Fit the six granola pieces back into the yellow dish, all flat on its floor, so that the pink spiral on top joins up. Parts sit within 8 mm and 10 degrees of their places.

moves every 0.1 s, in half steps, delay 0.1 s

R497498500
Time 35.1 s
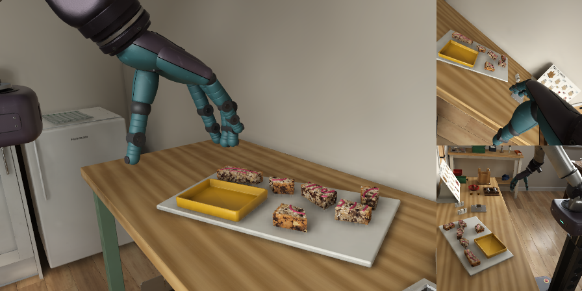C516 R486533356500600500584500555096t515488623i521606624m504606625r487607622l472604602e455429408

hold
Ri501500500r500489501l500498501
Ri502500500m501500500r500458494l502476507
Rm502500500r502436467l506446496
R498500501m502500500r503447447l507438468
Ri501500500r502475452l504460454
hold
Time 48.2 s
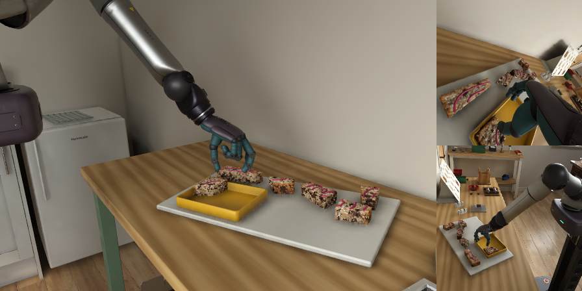C516 R505579468500600499599500485055t515511624i524582626m506582625r490540566l479539559e425457479

R558498496502426499500e615474410
R558498496501426502500e616478397
R558498496501426502500e616484383
R560498495503428500500e612490373
R560496495502428499500
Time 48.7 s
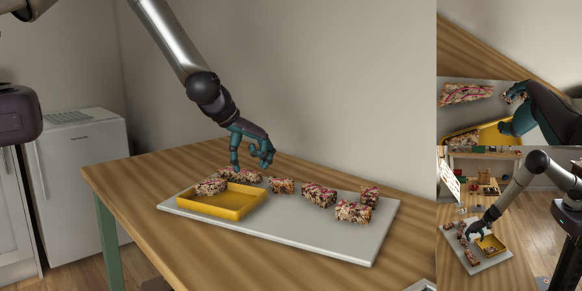C516 R517579468500600499593501537055t515511624i524582626m506582625r490540566l479539559e448452461

R560496495502428499500
R560496495502428499500e573528405
R557498494502432499500
R550500495500436500500
R537506494500450500500
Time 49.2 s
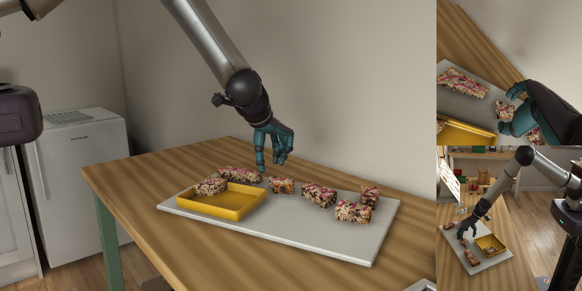C516 R529579468501600501563499577055t515511624i524582626m506582625r490540566l479539559e465454439

R525516494498464501500
R514524495500480500500
R506526498500490500500
R502520499
R499512498
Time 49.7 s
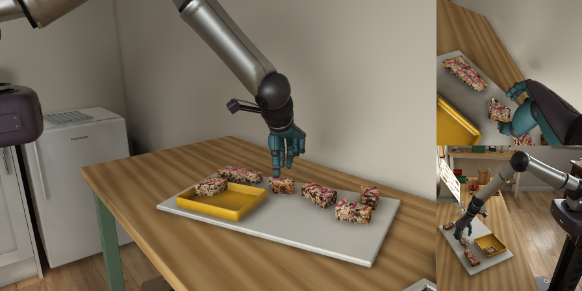C516 R535582467500600500542500591055t515511624i524582626m506582625r490540566l479539559e470463438

hold
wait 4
R497498500
hold
hold
R496504501t500502500i500499500m500499500
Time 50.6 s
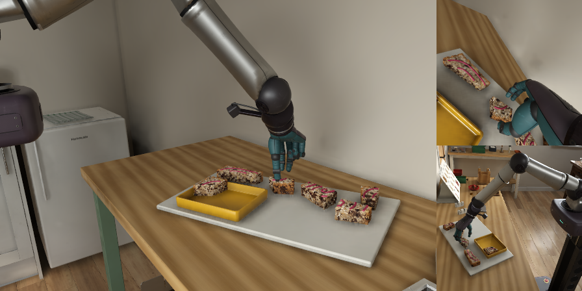C516 R535584467500600500542500591055t515511624i524582626m506582625r490540566l479539559e471464438

R496512501t500507500i499497500m500497500r500500498l500500499
R496520501500502500500t500503500i500499500m500499500r500500499l500501500
R497524500t500507499i500496499m500496499r500500498l500500499
R499522498t500498500i501500500m501500500r500500501l500500501
R499518498i500501500m500501500
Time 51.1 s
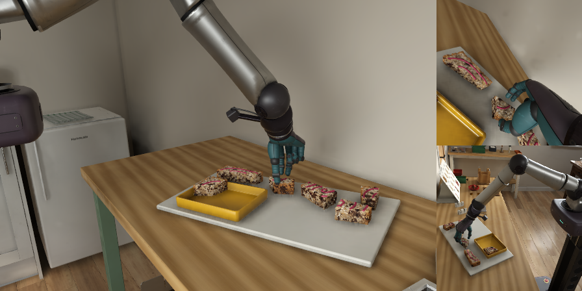C516 R534587467500600500543500590046t515517624i524579625m506579625r490540565l479539559e471466438

Ri500502500m500502500
hold
R499500498
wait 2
Rt500506500i500495500m500496500
hold
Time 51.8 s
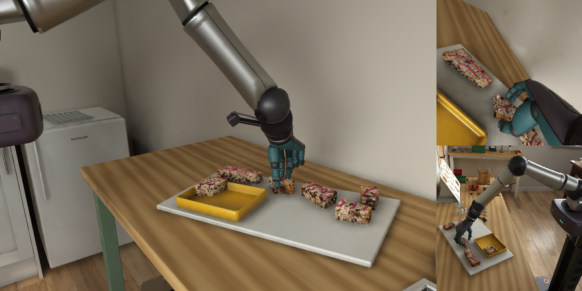C516 R535589467500600500543500590050t515515625i524580625m506580625r490540566l479539560e472468438

Rm500495500
Rt500504500i500496500m500496500
Rt500504500i500496500m500496500
Rt500504500i500496500m500496500
Rt500499499i500501500m500496500
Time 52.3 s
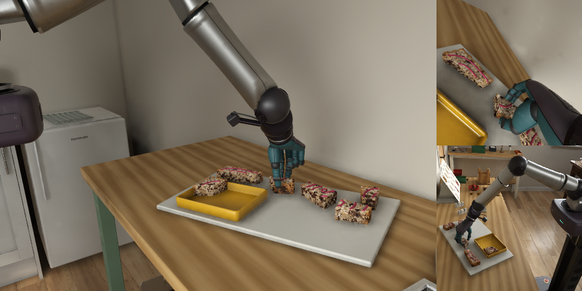C516 R535589467500600500543500590038t515520625i524574625m506574625r490540566l479539560e472468438

Rt500502499i499500500m500499500
Rt500507499i499498500m500499500r500500499l500500498
Rt500511498i499496499m500498499r500500497l501500497
R499494498t500509499
R499486498i500495499m500496499r500500497l501501497
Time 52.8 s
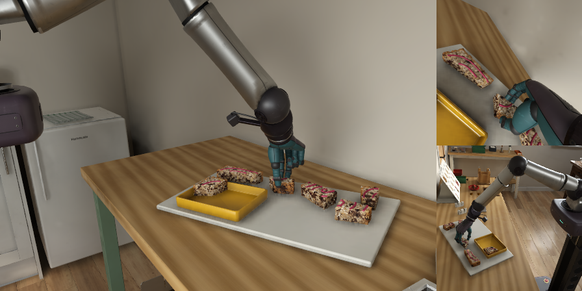C516 R535589467500600500543500590036t515522624i523573625m506573625r490540564l479539558e472468438

R497468500r500500497
R496444498l501500498
R491434497500506500500t501508499i500496500r500500497l500500498
R481442494500518500500
R465462492500534500500r500501497l500500498e475440493
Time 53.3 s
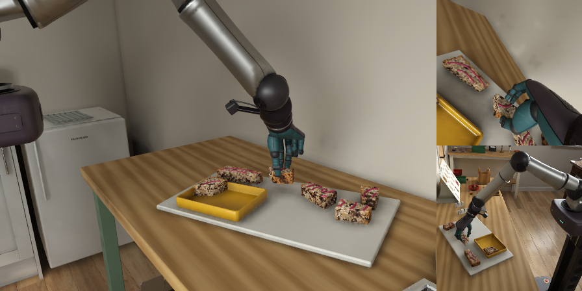C516 R534581467500600500544500590035t515523624i524573625m506572625r490540560l479540554e470462438

R452480490500550500500e473438489
R438490487500560500500r500501498l500501498e469442497
R430498483500566503500e455454536
R424502482500568503500e436468579
R424502482498572501500i499495499m500496499r499501499l500501499
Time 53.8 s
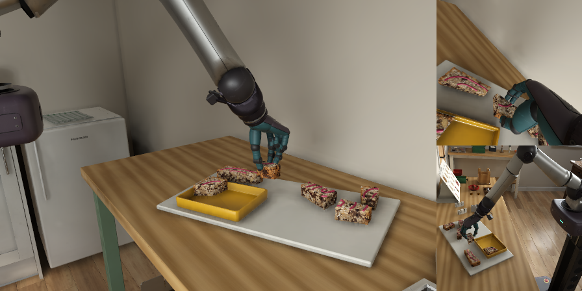C516 R524577465500600501574500568035t515523624i524573625m506572625r490541557l478541552e463450438

R426500481498576501500
R427496480499578498500
R427496480499578498500r500502499
R426496481499578498500
R427498483499578498500
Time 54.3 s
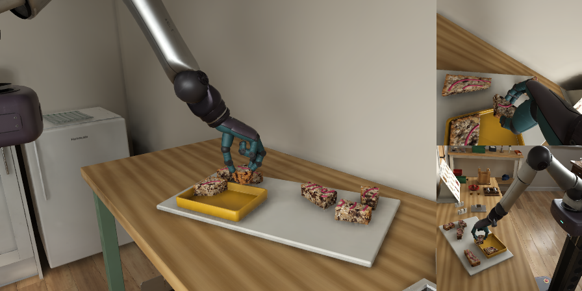C516 R508578462499600500598500522035t515522624i523572625m506572625r490543556l478542551e445448461

R427498483500578500500
R427498483500576500500
R427498483502576499500
R427500483500576500500
R428500484499574498500
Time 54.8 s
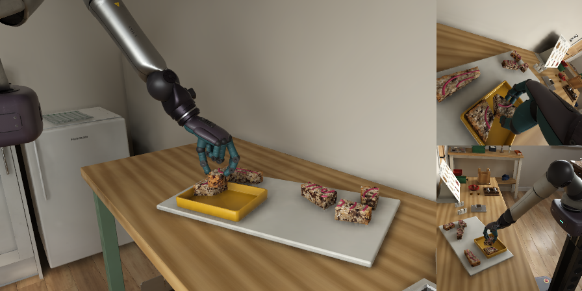C516 R493578458500600500595500468035t515522624i523572625m506572625r490543556l478542551e419454480

R434498485500568500500
R448498488500556500500e428532523
R463502489500540500500e458522513
R480510492
R489514495500510500500
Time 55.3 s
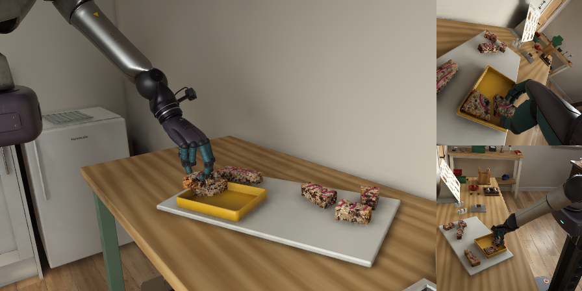C516 R482578456500600500574500433035t515522624i523572625m506572625r490543556l478542551e401462487

hold
R499506498500502500500
hold
hold
hold
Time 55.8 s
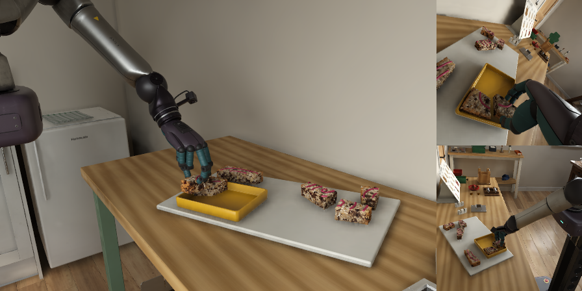C516 R481580456500600500572500431035t515522624i523572625m506572625r490543556l478542551e400464488

hold
hold
hold
R499498496
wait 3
R500500497
R500504497500498500500
R500508497
R499512496
R500512497
R500514497
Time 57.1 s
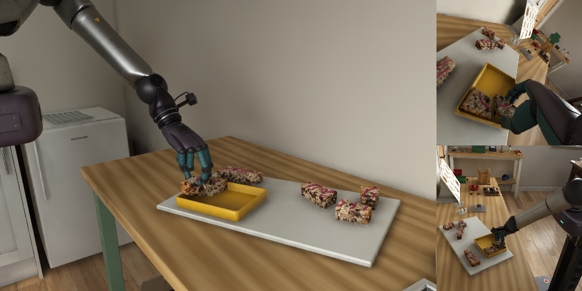C516 R481581455500600500573500431035t515522624i523572625m506572625r490543556l478542551e401465488

R499514498
R497514500
R496512501
R494512502
R491512501
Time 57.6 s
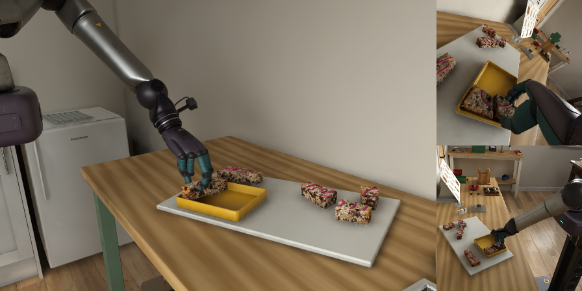C516 R481584456500600500573500431035t515522624i523572625m506572625r490543556l478542551e401467489

R493512500
R496512501
R497512500
R499508498
hold
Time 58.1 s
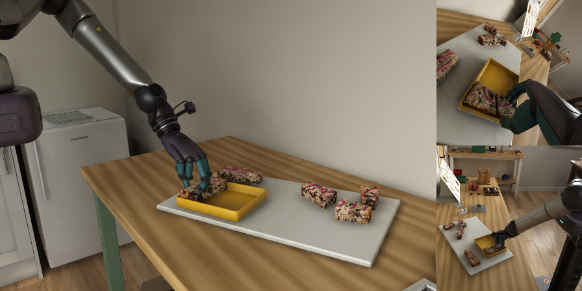C516 R480586456500600500573500431035t515522624i523572625m506572625r490543556l478542551e401470489

hold
Rt502507499
Rt501504500i500498500m500498500
Rt499500500i500501500m500501500
Rt499498500i500503500m500503500
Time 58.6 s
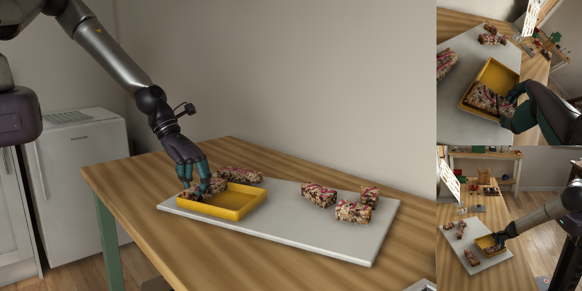C516 R480587456500600500573500431035t516522625i523572625m506572625r490543556l478542551e401470490

Rt499496500i500505500m500505500
Rt500492500i500507500m500507500r500498502l500499502
Ri500505500r500499503l500499503
Rm500503500r500498507l501497504
Rr500500505l501499505
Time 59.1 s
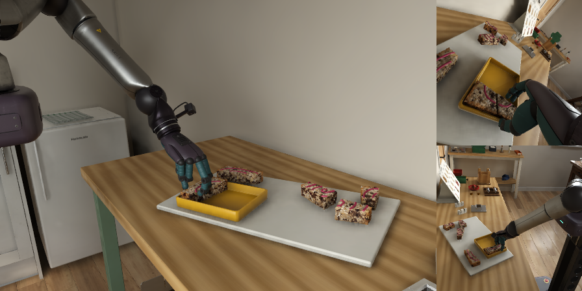C516 R480587456500600500573500431049t515515625i523580625m507579625r490542557l478541552e401470489

Rr500499503
Rr500500502l500500503
R500494497r500500502
R500486497r500500502l500500502
R500470497r500500502
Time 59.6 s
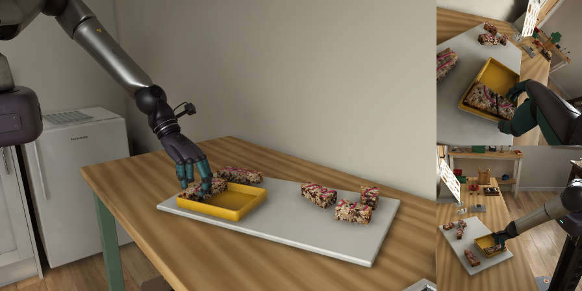C516 R480587456500600500573500431052t515513625i523580625m507580625r490541563l478539558e401470489

R498456497
R500454500500496500500r500499501
R506466505500490500500r500499501
R514482517500476500500
R523492526500462500500
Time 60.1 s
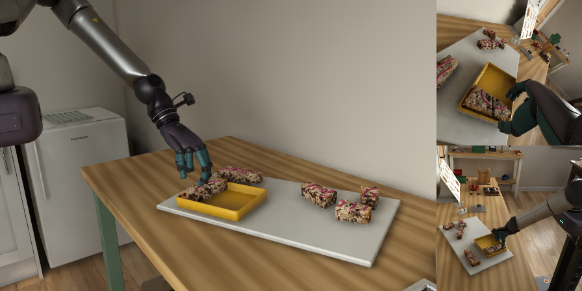C516 R481580457500600500574500433052t515513625i523580625m507580625r490541566l478539559e399464488

R530498535500446500500
R537498543500436500500
R540498547502432499500
R543498551502430499500
R543498551502428499500
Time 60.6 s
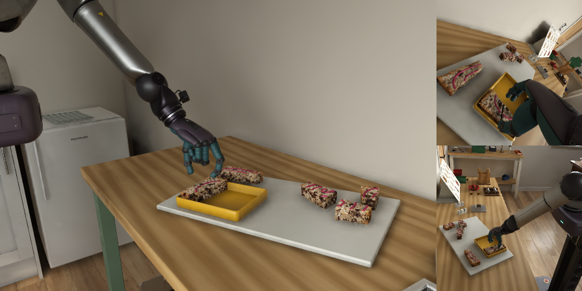C516 R487579464500600499593500463052t515513625i523580625m507580625r490540566l478539559e406459485

R543498551502428499500
R543498551502428499500
R543496551503428500500
R542498549501428502500
R543496551501428502500e602478434
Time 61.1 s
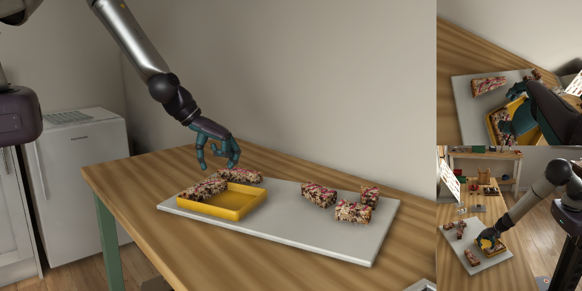C516 R495579475500600499599500513052t515513625i523580625m507580625r490540566l478539559e424452477

R542498549502428499500e602486429
R540498550502428499500e603490421
R539498546502432499500e606496411
R537498543503436500500e600500406
R533502533503450500500e583510420
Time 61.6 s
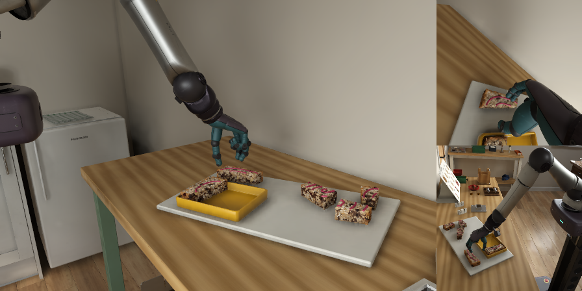C516 R504580486500600499580500560052t515513625i523580625m507580625r490540566l478539559e444449462

R523510523502464499500e563518444
R514520512500478500500e541524471
R506526505e524526493
R501522502e512522504
hold
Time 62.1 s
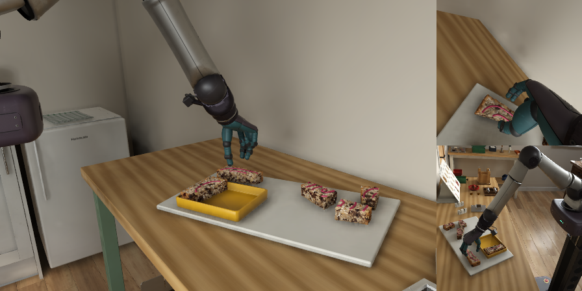C516 R509582491500600500562500578052t515513625i523580625m507580625r490540566l478539559e456452452

hold
hold
R499500498
R499506498
R499514498
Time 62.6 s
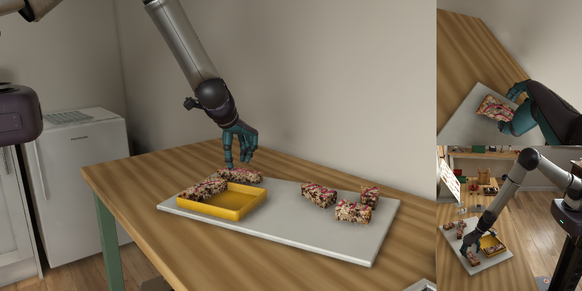C516 R509584491500600500562500578052t515513625i523580625m507580625r490540566l478539559e457454452

R498520497
R498524497
R498522497
R499518498
hold
